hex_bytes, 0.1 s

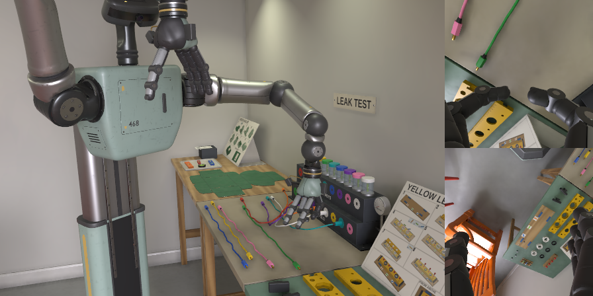R -98 45 876, 0 100 0, 67 0 75, 126, tips 0 -75 145, 23 74 147, 0 74 147, -23 74 147. L 267 504 1256, -6 100 -6, 70 8 71, 20, tips 0 20 129, 23 -103 129, 0 -18 131, -23 -102 130. Base. Camera 628, -1 20 98, 100 4 0

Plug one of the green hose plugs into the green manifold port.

80080080080080080000080080080080080080080080080080080080079C70383E7ED817975D80800800800800800800800800800800800800800800800
